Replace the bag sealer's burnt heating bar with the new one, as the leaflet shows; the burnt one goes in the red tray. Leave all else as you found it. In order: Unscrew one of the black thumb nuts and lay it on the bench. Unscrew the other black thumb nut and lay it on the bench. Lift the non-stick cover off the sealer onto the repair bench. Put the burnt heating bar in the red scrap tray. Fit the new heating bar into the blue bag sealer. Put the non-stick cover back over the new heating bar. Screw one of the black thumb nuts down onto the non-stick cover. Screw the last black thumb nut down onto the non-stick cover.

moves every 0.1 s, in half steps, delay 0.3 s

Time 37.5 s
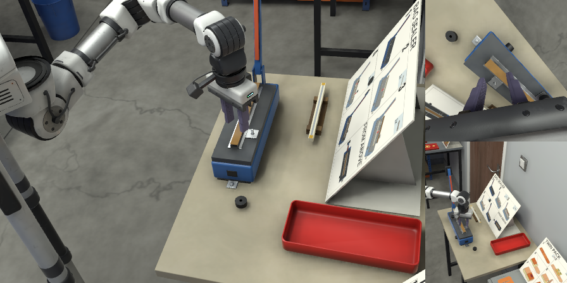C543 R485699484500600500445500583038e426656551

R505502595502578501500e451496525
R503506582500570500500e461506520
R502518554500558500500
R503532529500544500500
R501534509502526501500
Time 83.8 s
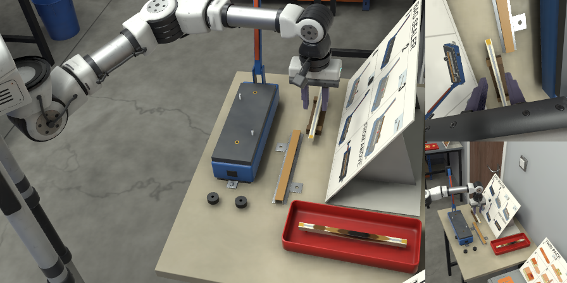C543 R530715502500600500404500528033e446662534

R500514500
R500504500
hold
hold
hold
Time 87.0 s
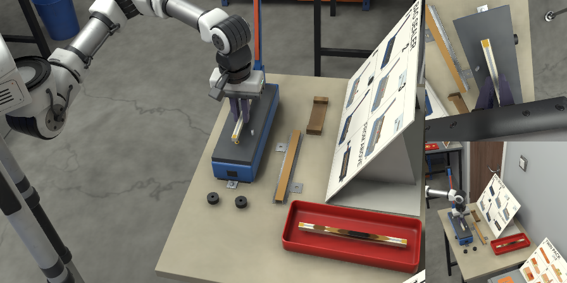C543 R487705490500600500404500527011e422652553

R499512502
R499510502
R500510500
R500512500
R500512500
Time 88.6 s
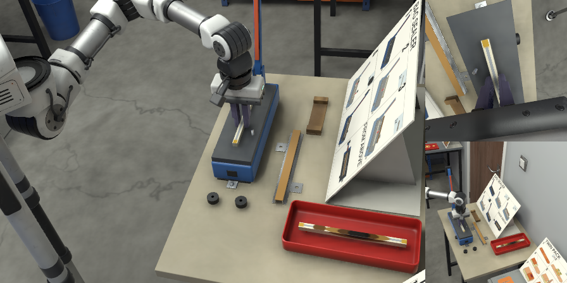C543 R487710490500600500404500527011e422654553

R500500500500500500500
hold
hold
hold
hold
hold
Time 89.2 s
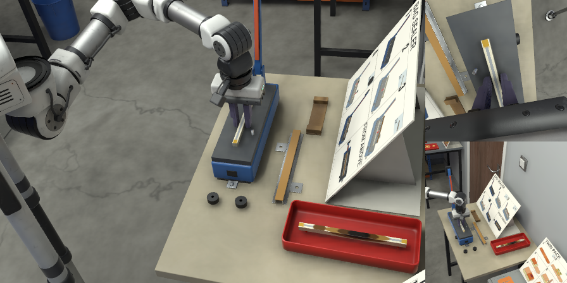C543 R487710490500600500404500527030e422654553

R503478499
R506456494500500500506
R524456479
R547470462
R569486444
R581498433
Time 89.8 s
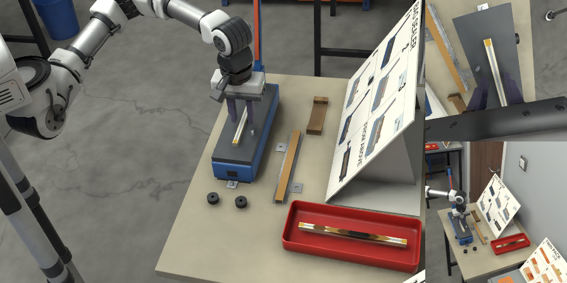C543 R489703488500600500404500527033e425650551

R578510434
R566520445
R542532464
R521538484
R506526496
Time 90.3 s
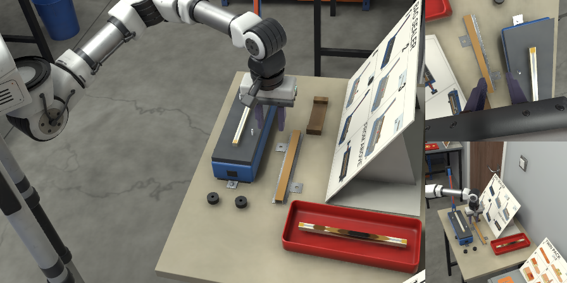C543 R508703472499600500404499527036e443651534

hold
hold
hold
R501518503
R502536501
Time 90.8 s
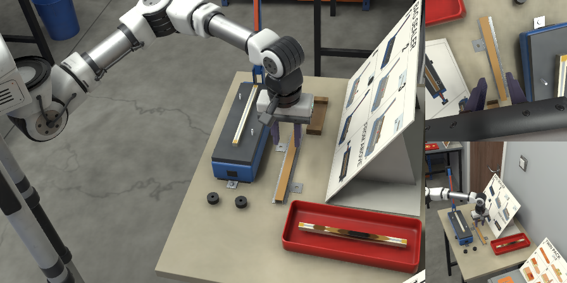C543 R511708470500600500404500527036e445654532

R500554500
R500562500
R500556500
R500542500
R500530500
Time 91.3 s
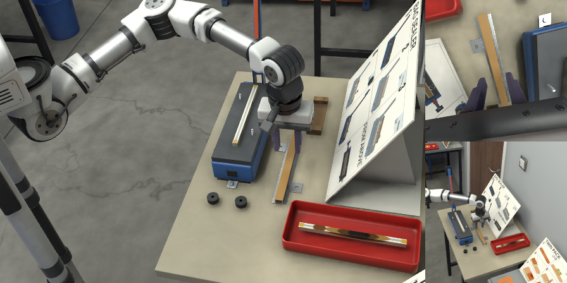C543 R511719470500600500404500527036e446659533

R500522500500500500473
R500512500
hold
hold
hold
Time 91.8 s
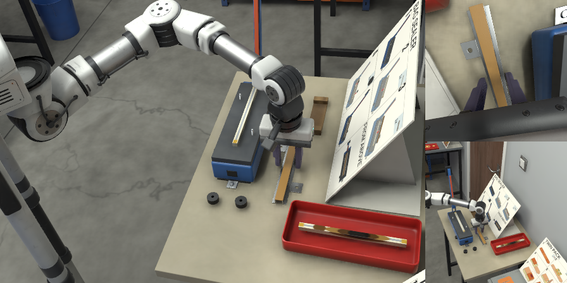C543 R511727470500600500404500528036e447662533

hold
hold
hold
R500474500
R500448500
R500426500
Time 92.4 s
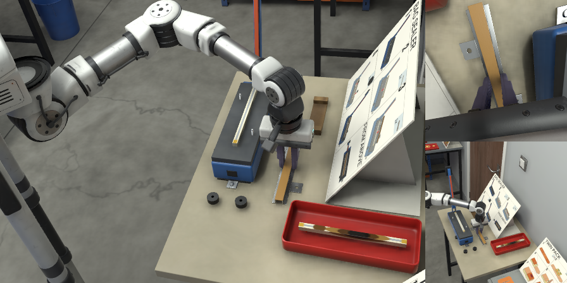C543 R511727470500600500404500528018e447662533

R500416500
R496412505
R486422516
R468448542
R450474565
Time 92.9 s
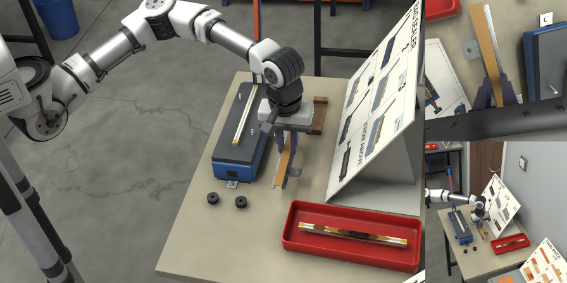C543 R511707470500600500404500528018e445653532

R437492582
R431498586
R436502579
R446504568
R468516544
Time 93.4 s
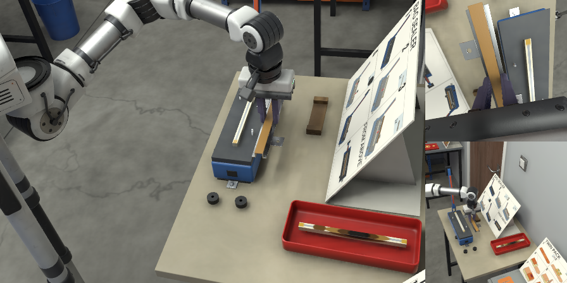C543 R497700488501600500404501527018e429649547

R484526520
R495520507
hold
R500500500
hold
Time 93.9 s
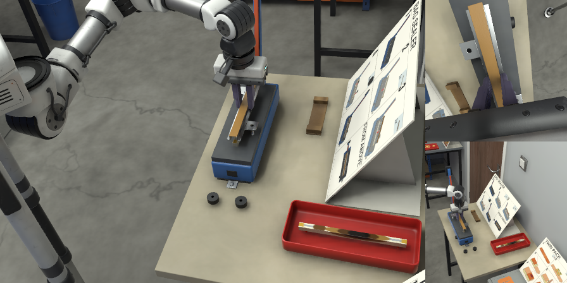C543 R489704498500600500404500528018e419652555

hold
R500504500
R500508500
R502512501
R502512501
R500510500
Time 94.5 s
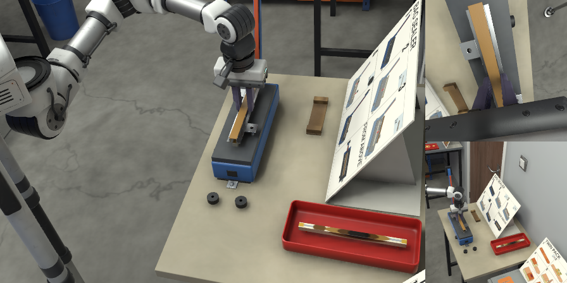C543 R489705498500600500404500528018e419652555

R500510500
R500512500
R500512500
R500510500
R500510500
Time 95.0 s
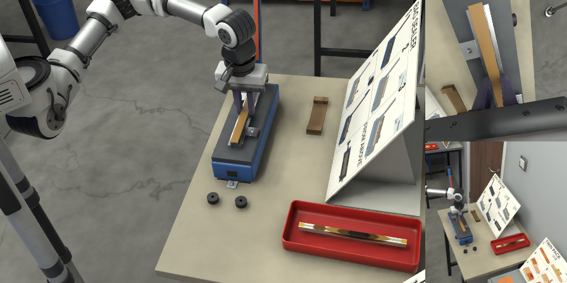C543 R489708498500600500404500527018e419654555

R500510500
R500500500
hold
hold
hold
hold
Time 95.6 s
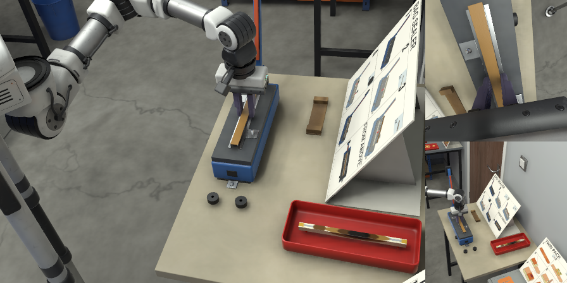C543 R489709498500600500404500527018e419654555

hold
R500500500500500500516
hold
hold
hold
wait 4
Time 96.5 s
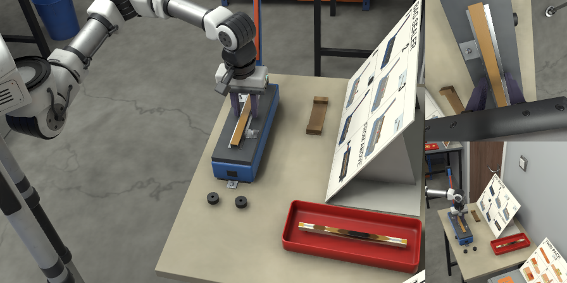C543 R489709498500600500404500528034e419654555

R500478500
R499458497500498500504
R491456484500486500500
R485466465500474500500
R473482439500456500500
R463496417500440500500
R459500407500432500500e532492475
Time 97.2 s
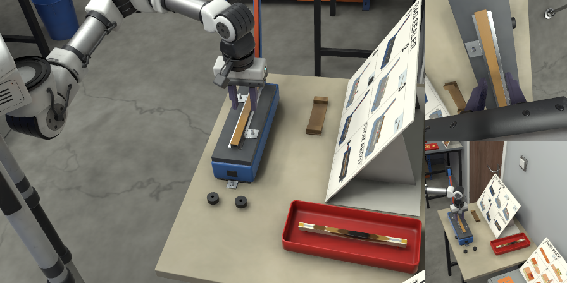C543 R487701495500600500402500518038e420649554

R459500407500430500500e539500473
R459502405500430500500e545506469
R457500404500428500500e546498461
R457502404498428499500e549504458
R461508412499434497500e546496455
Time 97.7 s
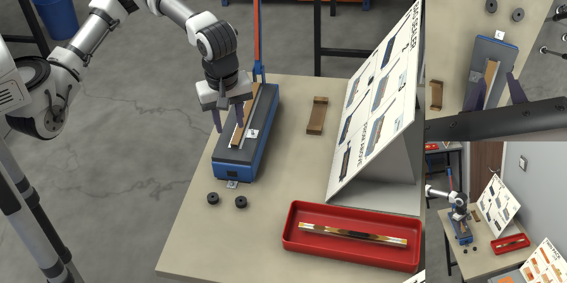C543 R478700473500600500407500463038e428645546

R469528432500448500500e541506461
R478546454500464500500e538534475
R492548476498482499500e527542490
R496540492
R498522499500498500500
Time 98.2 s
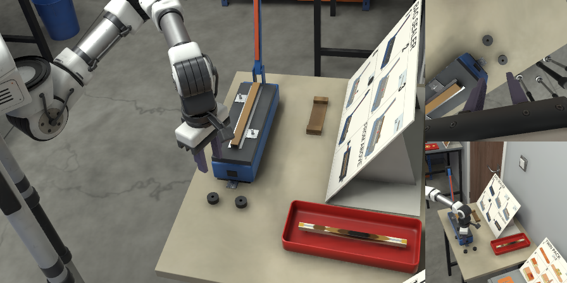C543 R468706449500600500444501417038e440648535

hold
hold
R502500501
hold
R500500500
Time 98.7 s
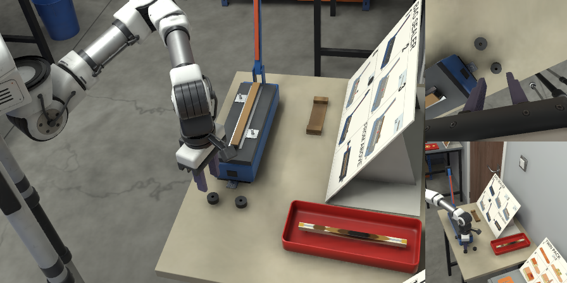C543 R467711448500600500446500416038e442651535

R500510500
R500530500
R500546500
R501550498
R501544498
R500534500
R500520500500500500478
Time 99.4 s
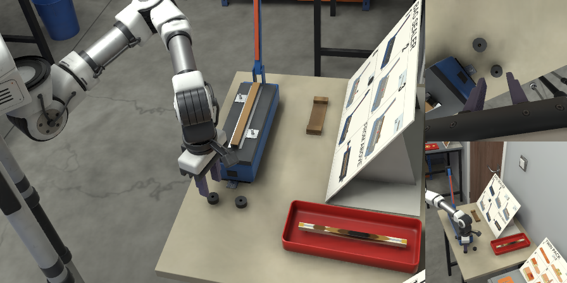C543 R467718448500600500446500416038e443655535

R500508500
hold
hold
hold
hold
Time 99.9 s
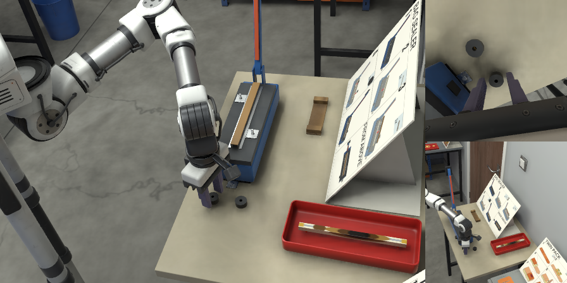C543 R467725448500600500446500416028e444657535

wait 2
R500478500500492500500
R500454500500484500500
R500434500500476500500
R501422503500470500500
R503418510500466500500
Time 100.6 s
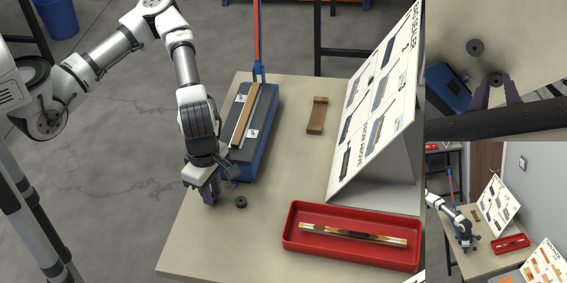C543 R467720448500600500451500413025e443654535

R505424523500464500500
R514444550500460500500e462478531
R522466576500458500500
R527484592499460502500
R529494599500462500500
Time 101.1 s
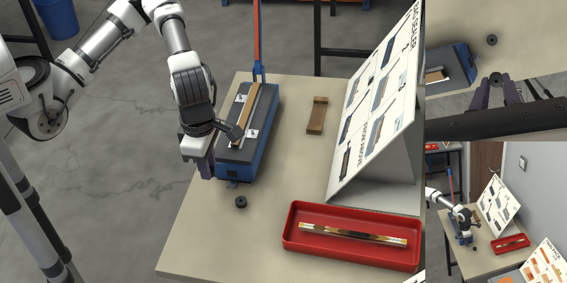C543 R469700454501600500482500402025e436644538

R528500601502460501500
R530500602502460501500
R530500602500462500500
R530500602501462498500
R528500601503462499500
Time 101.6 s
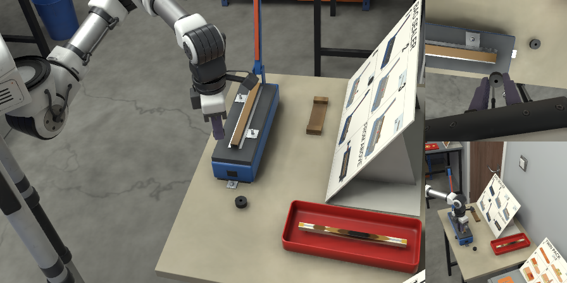C543 R477698481500600500520500402025e420644551

R529500599502462501500
R525504592500464500500
R521508578500468500500
R514516550503476499500
R507524524503482499500
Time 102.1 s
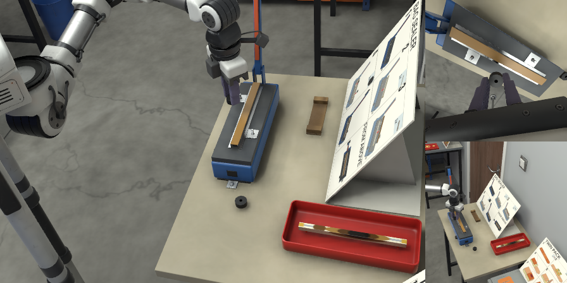C543 R484698506500600500551500414025e409645558

R502518507500490500500
hold
hold
hold
R501502498
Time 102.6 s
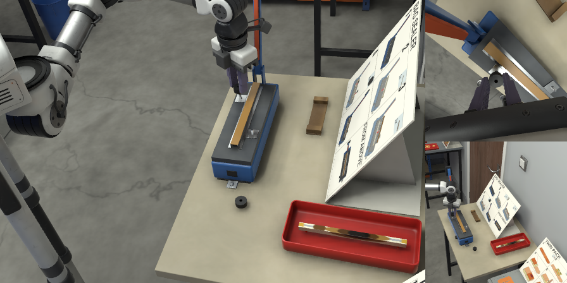C543 R486702515500600500565500424025e407646559

R501506498
R500508500
R500510500
R500510500
R500510500
R500510500
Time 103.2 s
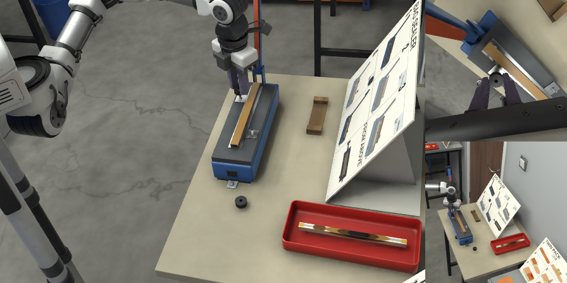C543 R486703515500600500565500424025e407647559

R500510500
R500508500
hold
hold
R500500500
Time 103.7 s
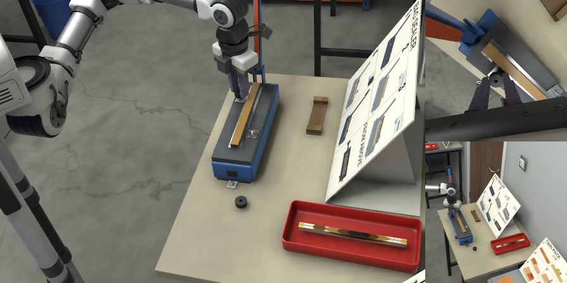C543 R486706515500600500565500424025e408648559

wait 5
R500502500500548500500
R500504500500594500500
R500504500500610500500
R500504500500612500500
R500504500500614500500
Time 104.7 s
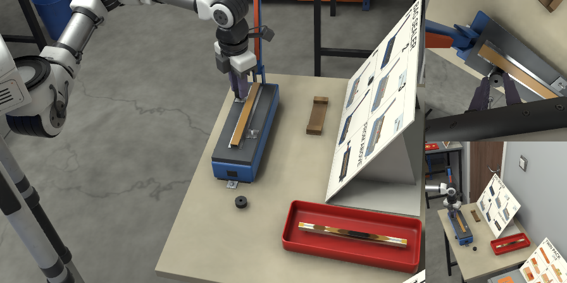C543 R486706515500600500536500407025e408650560

R500504500497614501500
R500504500499612502500
R500502500499612502500
R500502500499614502500
R500502500499614502500
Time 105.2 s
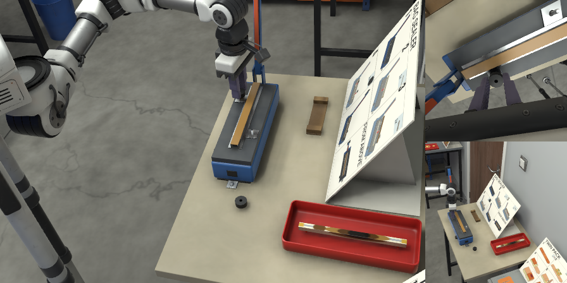C543 R486706515500600500429500430025e409657561

R500502500499612502500e504514501
R500502500497612501500e498494499
R500502500499612502500
R500502500499612502500
R502502501499612502500e502504501
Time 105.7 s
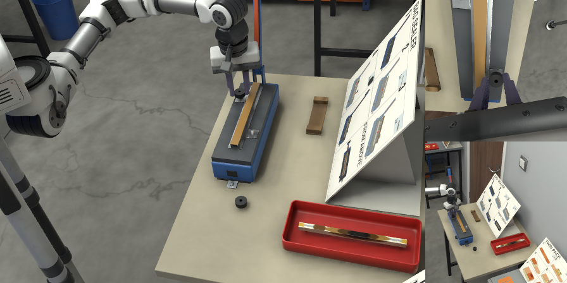C543 R486706515500600500402500518025e410660562

R502502501499612502500e498488499
R502502501500612500500
R502502501500612500500
R502502501500612500500
R502502501500604500510
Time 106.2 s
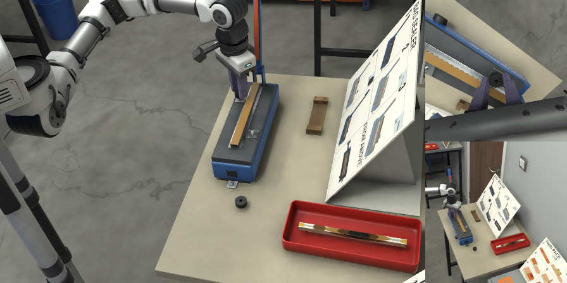C543 R486706515500600500467500594025e410661562

R502502501500566500500
hold
hold
hold
hold
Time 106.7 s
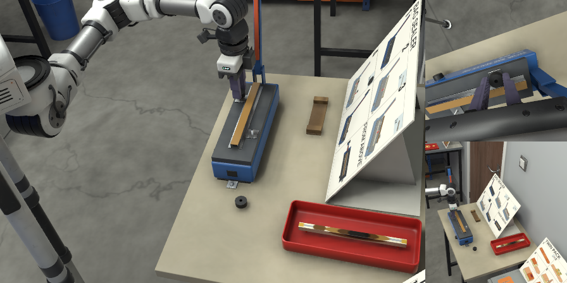C543 R486706515500600500537500593035e411665562

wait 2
R500500500500452500500
R500500500500402500500
R500500500502384501500
R500502500500382500500
R498500499501382498500
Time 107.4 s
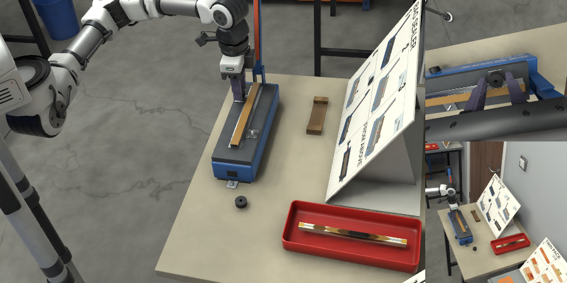C543 R486706515500600500502500600035e411663562

R498500499500382500500
R500500500500382500500
R502500501500382500500
R499500502500382500500
R500500500501382498500
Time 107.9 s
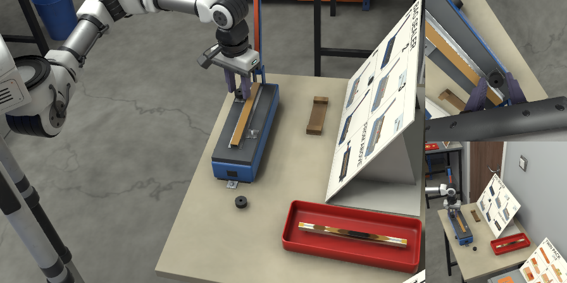C543 R486706515500600500407500536035e409656561

R500500500501382498500
R500500500500382500500
R500500500500382500500
R500500500500382500500e499494497
R498500499500382500500
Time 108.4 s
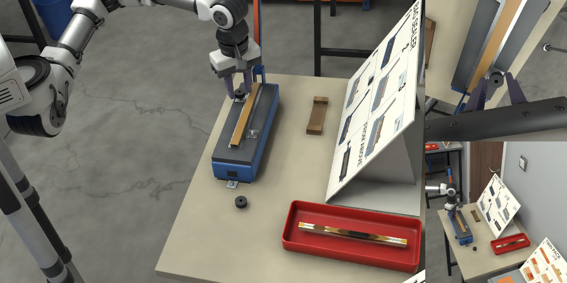C543 R486706515500600500427500432035e408648560

R500502500501392498484e503514503
R500500500503432499500
R500500500500484500500e503514503
R500500500500546500500
R500500500500594500500
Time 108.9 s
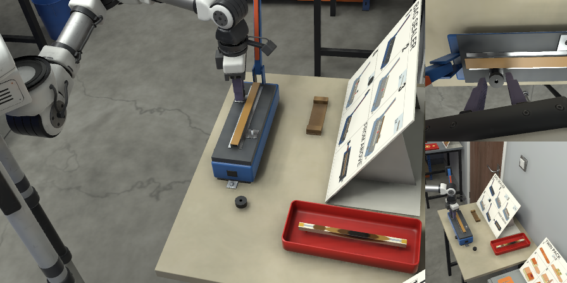C543 R486706515500600500502500400035e407648560

R500500500499614502500
R500500500499618502500
R500500500500618500492
R500500500500618500500
R500500500499618502500
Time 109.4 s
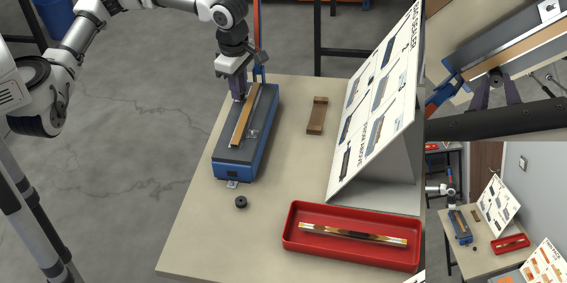C543 R486706515500600500423500436026e409655561

R500500500499618502500
R500500500499618502500
R500500500499618502500
R500500500499618502500e498490499
R500500500499618502500
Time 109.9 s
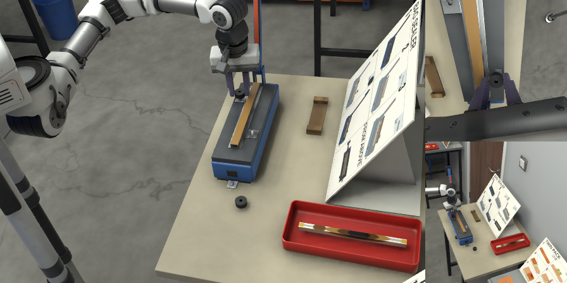C543 R486706515500600500409500541026e410661562

R500500500499618502500
R500500500499618502500
R500500500500618500500
R500500500500610500510
R500500500500568500509
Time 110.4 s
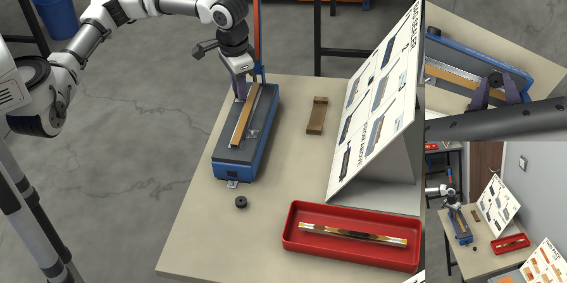C543 R486706515500600500485500599026e411663562

R500500500500524500500
hold
hold
hold
hold
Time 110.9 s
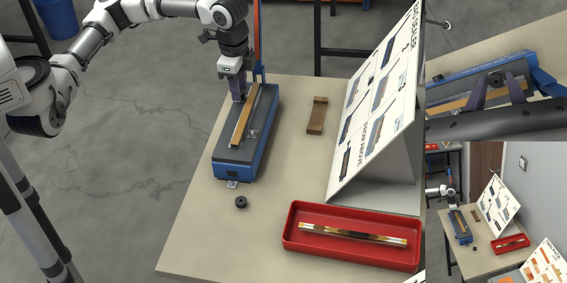C543 R486706515500600500537500593035e411666562

hold
R500500500500450500500
R500500500500402500500
R500500500500384500500
R500500500501382498500
R500500500501382498500
R500498500500382500500
R500500500500382500500
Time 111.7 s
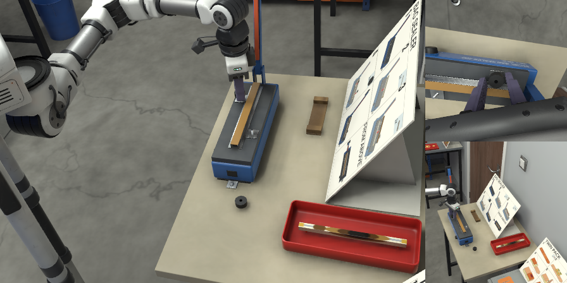C543 R486707515500600500458500591035e410662562

R499500502500382500500
R498500499500382500500
R500500500500382500500
R500500500501382498500
R500500500501382498500
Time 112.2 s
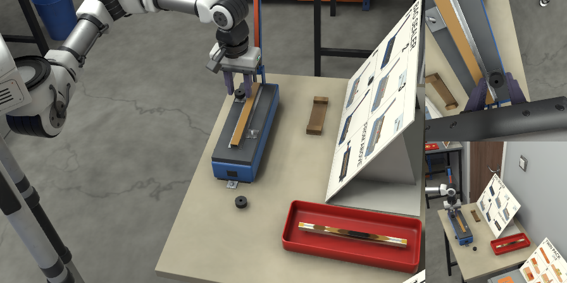C543 R486706515500600500400500503035e409655561

R500500500500382500500
R500498500500382500500
R500498500500382500500e500500500
R500500500501392498485
R500502500500432500500
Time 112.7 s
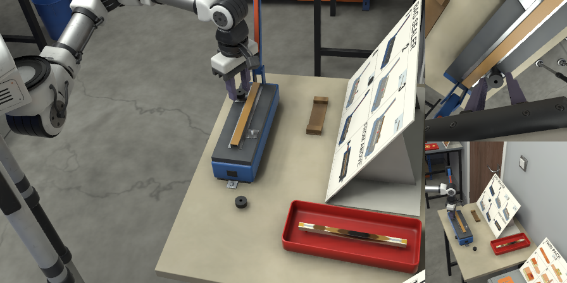C543 R486706515500600500453500412035e407646559

R498500499500484500500
R500498500500546500500
R500500500500594500500
R500500500500614500500
R500500500500618500492
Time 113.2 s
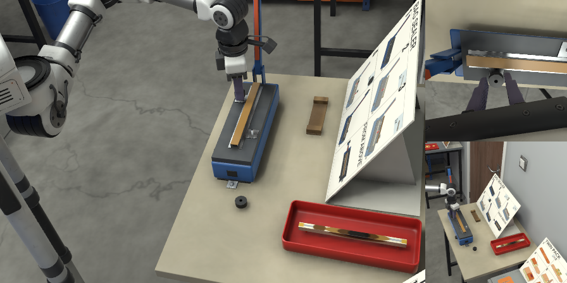C543 R486706515500600500488500401026e407647559

R500500500499618502500
R500500500499618502500
R501500498500618500500
R501500498499618502500
R500500500499618502500
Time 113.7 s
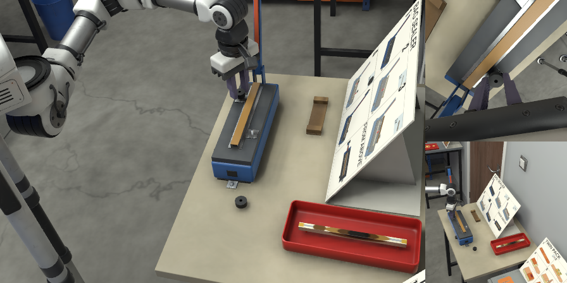C543 R486706515500600500411500455026e409655561

R500500500497618501500
R498500499499618502500
R498500499499618502500e501494498
R498500499499618502500
R498500499499618502500
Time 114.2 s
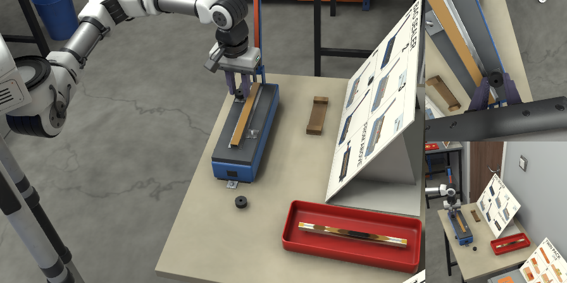C543 R486706515500600500427500568026e410662562

R498500499499618502500
R498500499499610502510
R498500499500568500509
R498500499500524500500
hold
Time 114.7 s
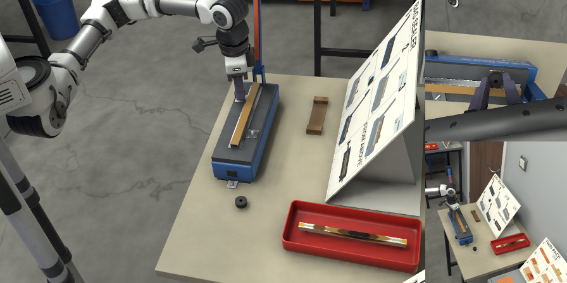C543 R486707515500600500527500596026e411665562

hold
hold
hold
hold
hold
